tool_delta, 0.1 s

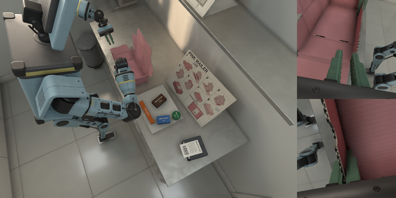R -180 1027 656, -7 99 12, 90 1 43, 3. L -283 946 931, 42 50 -76, -88 1 -48, 16. Base. Camera 1071, 0 90 43, 100 0 0

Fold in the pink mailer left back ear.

R501500500500500500497 L499500499 B500490500
